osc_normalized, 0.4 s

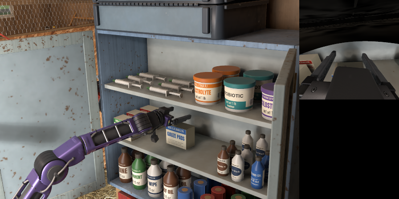R 814 -150 149, 99 6 -13, 3 -98 -19, 80. Camera -307 -1070 671, 68 66 -30, 69 -72 -4

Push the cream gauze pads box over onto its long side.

[-0.079, 0.000, -0.003, -0.024, 0.021, 0.004, -1.00]
